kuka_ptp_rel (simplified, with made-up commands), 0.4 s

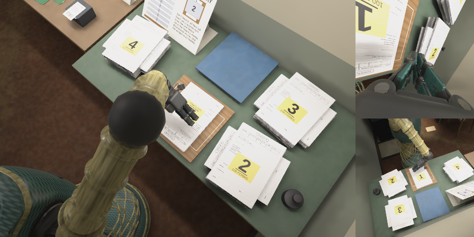R joints 142 18 11 115 110 77 67, 622 -406 156, -21 -72 -67, -19 -64 75, 4. Torso joints 618. Base. Camera 278 -555 1160, 30 19 -93, 38 -92 -7

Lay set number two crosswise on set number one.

PTP_REL {A1 7.71, A2 7.83, A3 -8.13, A4 5.57, A5 -7.13, A6 -4.06, A7 -4.08}
GRIP(0.0)
